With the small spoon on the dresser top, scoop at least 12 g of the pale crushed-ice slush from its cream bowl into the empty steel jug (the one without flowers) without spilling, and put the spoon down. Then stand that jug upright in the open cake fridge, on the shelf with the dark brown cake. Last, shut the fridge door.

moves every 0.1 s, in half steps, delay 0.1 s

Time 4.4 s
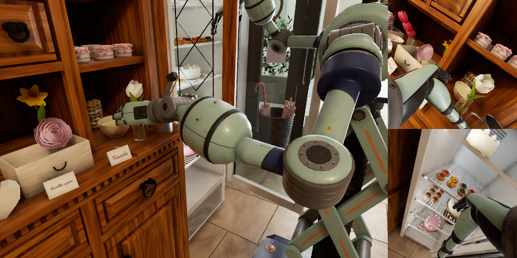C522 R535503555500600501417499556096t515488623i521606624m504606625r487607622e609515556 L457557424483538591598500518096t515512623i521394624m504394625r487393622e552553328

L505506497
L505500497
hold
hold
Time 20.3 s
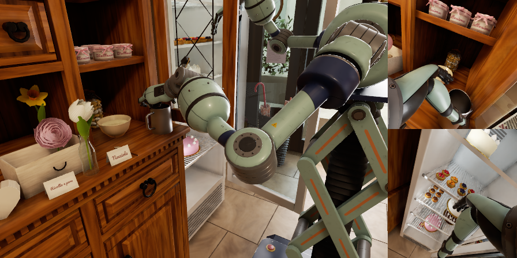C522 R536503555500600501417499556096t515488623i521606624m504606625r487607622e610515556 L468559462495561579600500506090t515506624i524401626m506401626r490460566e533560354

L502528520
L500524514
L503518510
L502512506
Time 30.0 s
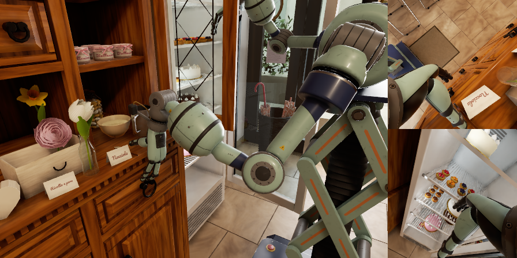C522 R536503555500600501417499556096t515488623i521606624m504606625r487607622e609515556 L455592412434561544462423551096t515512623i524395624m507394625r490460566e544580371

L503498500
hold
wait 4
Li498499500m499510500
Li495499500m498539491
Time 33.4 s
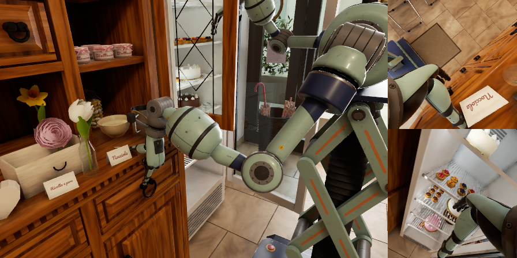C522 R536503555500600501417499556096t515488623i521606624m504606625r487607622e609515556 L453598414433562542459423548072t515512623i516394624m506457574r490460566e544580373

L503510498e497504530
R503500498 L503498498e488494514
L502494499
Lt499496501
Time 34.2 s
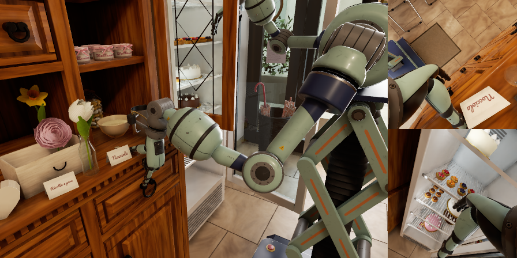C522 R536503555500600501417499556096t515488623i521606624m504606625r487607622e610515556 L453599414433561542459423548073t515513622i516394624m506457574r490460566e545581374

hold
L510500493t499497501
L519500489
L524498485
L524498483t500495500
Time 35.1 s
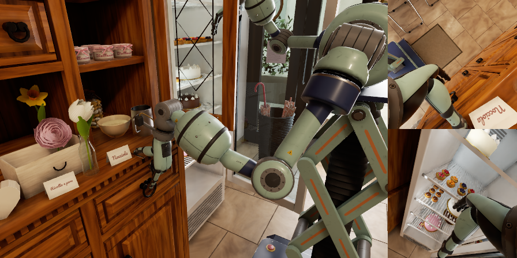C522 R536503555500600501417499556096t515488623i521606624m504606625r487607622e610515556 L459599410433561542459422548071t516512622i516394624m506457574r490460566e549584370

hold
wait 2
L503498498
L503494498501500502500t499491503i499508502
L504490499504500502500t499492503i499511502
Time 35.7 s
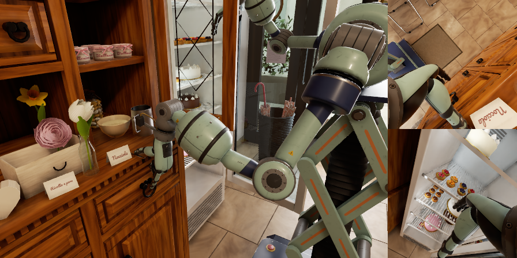C522 R536503555500600501417499556096t515488623i521606624m504606625r487607622e610515556 L460598410433561542459422548070t516511622i516394624m506457574r490460566e550584370

L504486499508498504500t500495501i500512501
L506488501510498507500t500499500i500511500
L506490501514498510500i500510500e508510521
L506490501514498510500t500502500i500510500e511514529
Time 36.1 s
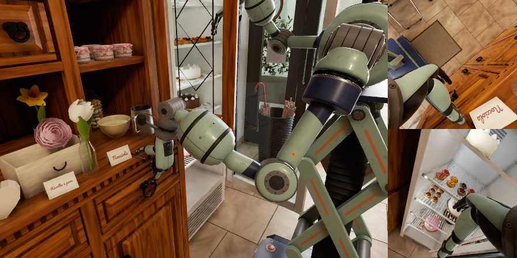C522 R536503555500600501417499556096t515488623i521606624m504606625r487607622e610515556 L460596410431557545461419544057t515505625i515409625m506457574r490460566e552585370

L506490501514498510500i500510500e511514529
L506490501514498510500i500510500e511512529
L506490501514498510500i500511500e511512529
L506492501514498510500i500511500e510510525
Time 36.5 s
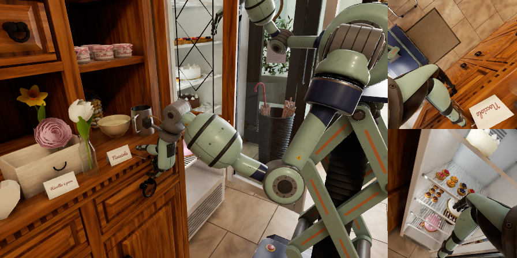C522 R536503555500600501417499556096t515488623i521606624m504606625r487607622e610515556 L461594410427547549467412534052t515507624i515422626m506457574r490460566e557589374

L506492501514498510500t500495501i500503500
L504490499515498511500t500484501i501509497m500500498r500500498
L507492500514498510500t500498500i500503500m500500501r500500501
L506492501514498510500t500500499m500500501r500500501
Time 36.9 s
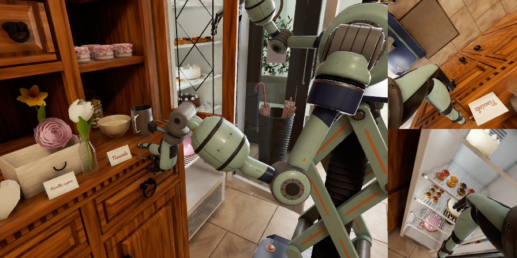C522 R536503555500600501417499556096t515488623i521606624m504606625r487607622e610515556 L461592411423535553473407523041t515500626i515432625m506457573r490460565e562592376

L503492500513498511500t500500499
L501494502511498512500t500493499
L500496500511500512500t500491500
L498498501510500510500t500490500
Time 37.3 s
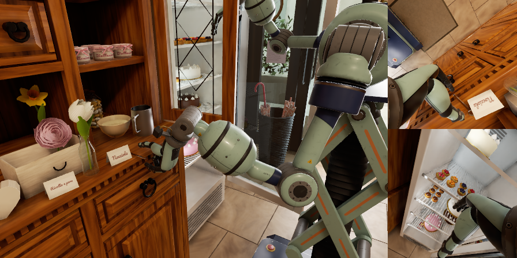C522 R536503555500600501417499556096t515488623i521606624m504606625r487607622e610515556 L462590411420524554480403514036t515496625i515433626m506457574r490460566e567594377

L497498502508500511500t500490500
L497500502508500511500t500489500
L498500501508500511500t500489500
L498498501508500511500t500489500
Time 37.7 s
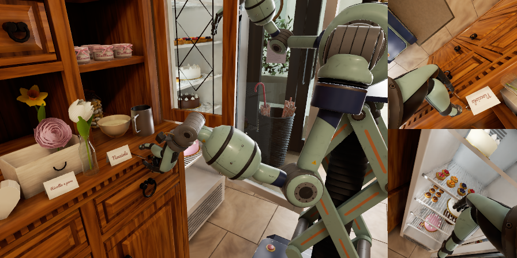C522 R536503555500600501417499556096t515488623i521606624m504606625r487607622e610515556 L460590412418514556488401508024t515484625i515433626m506457574r490460566e571595379

L498498501507500510500t500491498i501510497m500500499r500500499
L500498500506500508500t500499500i500501500m500499500r500500499
L500498500t499499500i499498500r500501500
Lt500493499i500504499m500500499r500500499
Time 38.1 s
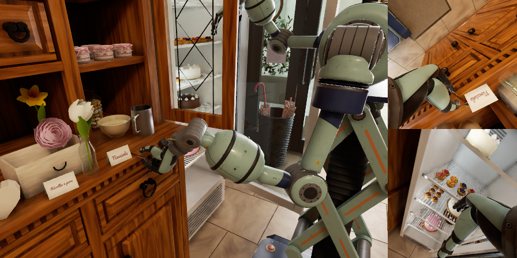C522 R536503555500600501417499556096t515488623i521606624m504606625r487607622e610515556 L460589413418505556496400503010t515473624i516439624m506457574r490460566e574596380

L502498499501500502500t500499500i500498500m500501500r500500501
Lm500500501
Lm500500501r500500501
Lt500499500i499500500
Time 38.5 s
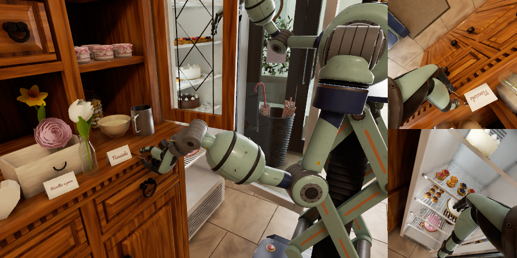C522 R536503555500600501417499556096t515488623i521606624m504606625r487607622e610515556 L459589413418504557497400502010t515472624i516436625m506457574r490460566e574596380

L500500497t500495500i500503500e484496502
L499502496e484496502
Lt500496500i500503500e483498504
Lt500496500i500503500
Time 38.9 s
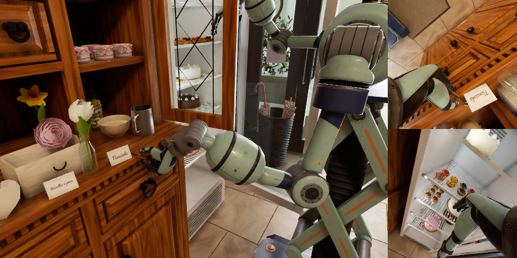C522 R536503555500600501417499556096t515488623i521606624m504606625r487607622e610515556 L459589413418504556497400502007t515469624i516437625m506457574r490460566e574596379

Li500504500
Lt500496500
Lt500496500i501504500
Lt500496500i501504500
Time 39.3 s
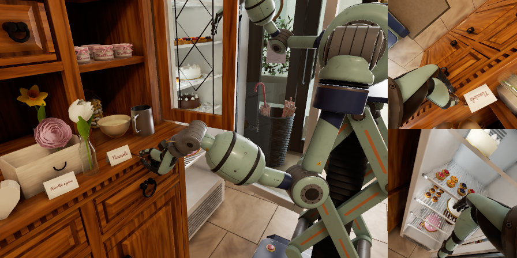C522 R536503555500600501417499556096t515488623i521606624m504606625r487607622e610515556 L459590412418504556497400502001t515464624i516441625m506457574r490460566e574596379

Lt499496500i500504500
Lt500496500i500504500
Lt500497499i500503499
Lt501492497i501508497m500500498r500500498
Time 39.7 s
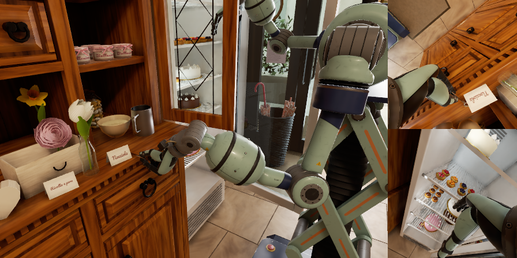C522 R536503555500600501417499556096t515488623i521606624m504606625r487607622e610515556 L459590412418504556497400502000t515461625i516444626m506457574r490460566e574596379

Lt502487495i503513495m500500497r500500497
Lt502487495m500500497r500500497
Lt501487495i502514495m500500497r500500497
Lm500500497r500500497
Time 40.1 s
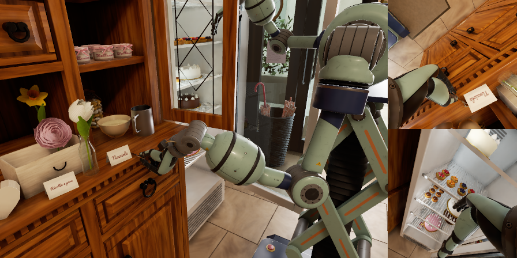C522 R536503555500600501417499556096t515488623i521606624m504606625r487607622e610515556 L459590412418504556497400502000t515460624i518445625m506456572r490460564e574596379

L503498498t502487495m500500497r500500497
L503492498m500500497r500500497
L502484499
L501466502m500500497r500499497
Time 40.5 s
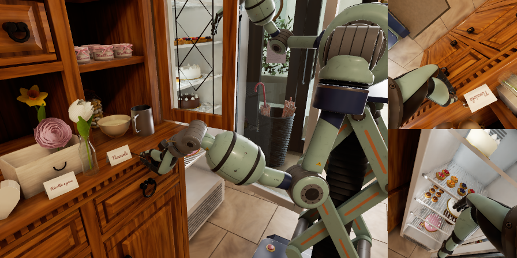C522 R536503555500600501417499556096t515488623i521606624m504606625r487607622e610515556 L459589412418504556497400502000t515460624i516445625m506456568r490460560e574596379

L502450506
L501436512m500500497e452488539
L500424514m500499498r500499499e444486552
L499432513
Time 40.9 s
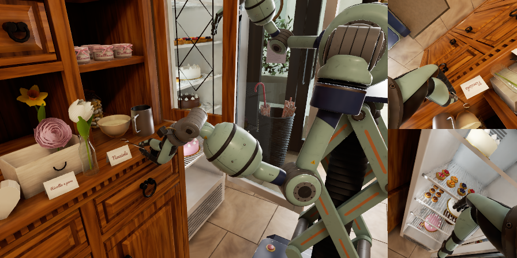C522 R536503555500600501417499556096t515488623i521606624m504606625r487607622e610515556 L459579414418504556497400502000t515460624i516445625m506456565r490459557e569595382

L501450509
L502472503
L502490499500500500500
hold
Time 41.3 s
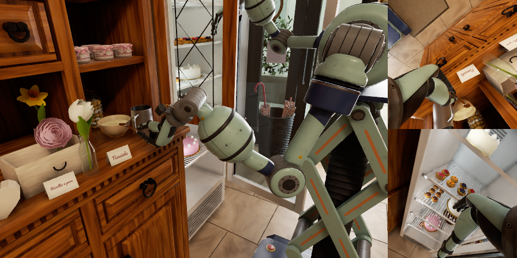C522 R536503555500600501417499556096t515488623i521606624m504606625r487607622e610515556 L459568416417504556497400502000t515460624i516445625m507455563r490458556e562593386

hold
hold
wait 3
L502500499
hold
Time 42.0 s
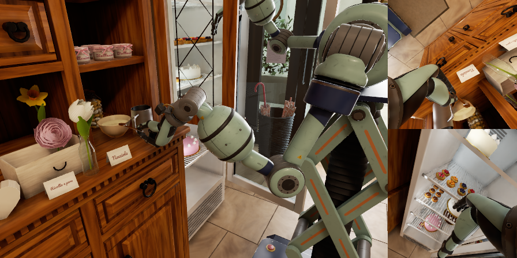C522 R536503555500600501417499556096t515488623i521606624m504606625r487607622e610515556 L459568416418504556497400502000t515460624i516445625m507455563r490458556e562593386

L502498499
hold
L496494501498502497500
L486486508496508491500e448476530
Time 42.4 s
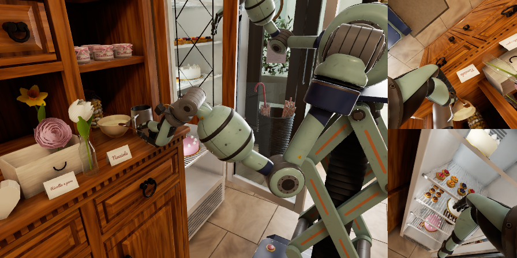C522 R536503555500600501417499556096t515488623i521606624m504606625r487607622e610515556 L459569417418504557496400502000t515460624i516445625m507455563r490458556e562593386

L474476519494516485500e422460539
L463470527492520479500
L457468529490522475500
L455468530489524474500
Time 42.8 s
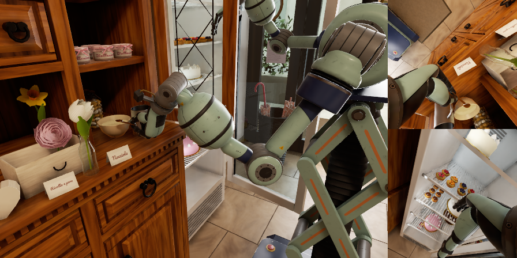C522 R536503555500600501417499556096t515488623i521606624m504606625r487607622e610515556 L452564422427518566484402509000t515460624i516445625m507455563r490458556e548586390

L456468534489522474500
L456470541486520473500
L456474551481518477500
L458480562476514480500t503487495m500500499r500499499
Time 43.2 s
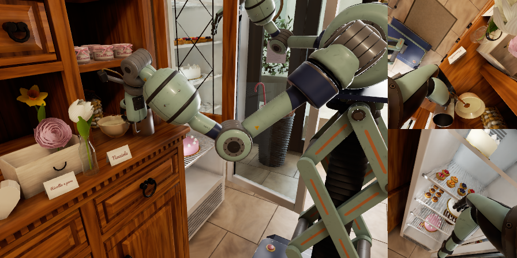C522 R536503555500600501417499556096t515488623i521606624m504606625r487607622e610515556 L442559431444539574467408523000t515460624i516445625m507455563r490458556e529568393

L466496556474508481500
L479520540476504483500
L488538528478502486500
L492544520484500492500
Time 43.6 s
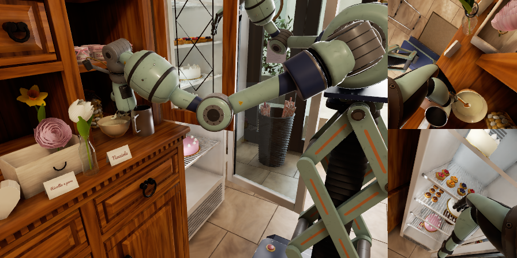C522 R536503555500600501417499556096t515488623i521606624m504606625r487607622e610515556 L435562442456559568457420542000t515460624i516445625m507455563r490457555e518550401

L494540516492500496500
L495532513
L498520511499500498500
hold
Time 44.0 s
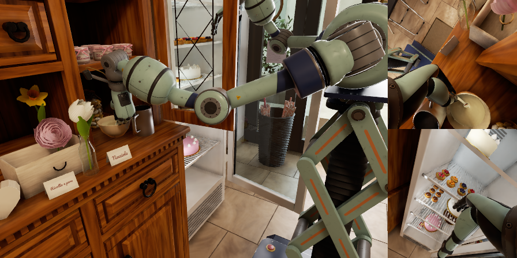C522 R536503555500600501417499556096t515488623i521606624m504606625r487607622e610515556 L432570446459565564454425547000t515460624i516445625m507455563r490457555e517547405

hold
L508498497501498502500
hold
hold
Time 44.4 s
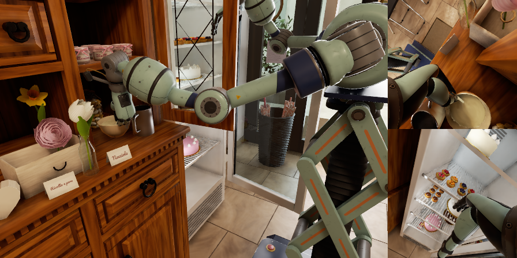C522 R536503555500600501417499556096t515488623i521606624m504606625r487607622e610515556 L432571446458565563454425547000t515460624i516445625m507455563r490457555e517547406

hold
hold
hold
L504496499
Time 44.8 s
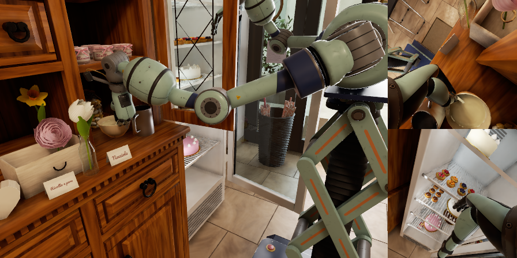C522 R536503555500600501417499556096t515488623i521606624m504606625r487607622e610515556 L432571446458565564454425547000t515460624i516445625m507455563r490457555e517547406

hold
hold
hold
L508498497510500507500
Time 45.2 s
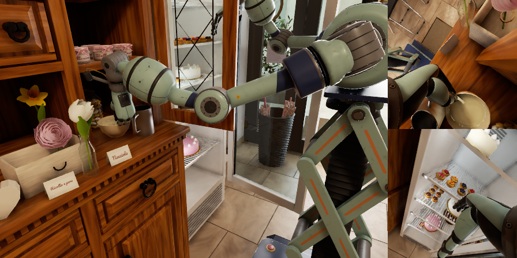C522 R536503555500600501417499556096t515488623i521606624m504606625r487607622e610515556 L432571446458565564454425547000t515460624i516445625m507455563r490457555e517547406

L510498493519500513500
L510500490527502517500
L509498491531502520500e519540479
L508500494531500520500
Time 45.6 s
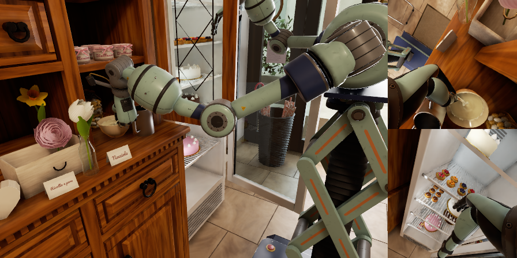C522 R536503555500600501417499556096t515488623i521606624m504606625r487607622e610515556 L433570445453550573462414534000t515460624i516445625m507455563r490457555e521555402

L508498494530500521500
L510496493531500522500
L510490490531500520500
L512484489527500517500
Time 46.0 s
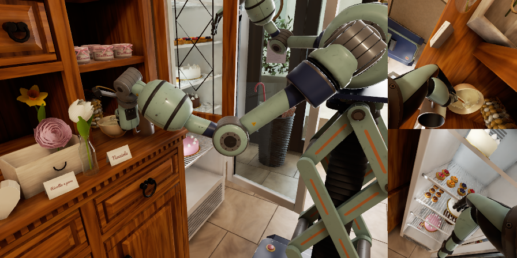C522 R536503555500600501417499556096t515488623i521606624m504606625r487607622e610515556 L434569444447524581477404513000t515460624i516445625m507455563r490457555e528567398

L516478491523500515500
L524472495514502510500
L526468499
L517476500
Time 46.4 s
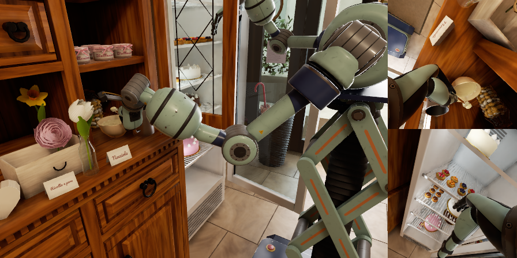C522 R536503555500600501417499556096t515488623i521606624m504606625r487607622e610515556 L437563443446508584486401500000t515460624i516445625m507455563r490457555e533573397

hold
hold
hold
hold
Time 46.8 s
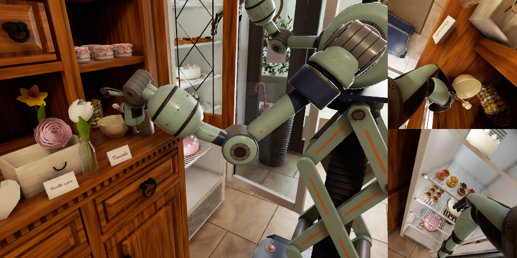C522 R536503555500600501417499556096t515488623i521606624m504606625r487607622e610515556 L439562443446508584486401500000t515460624i516445625m507455563r490457555e534573397

hold
hold
hold
hold
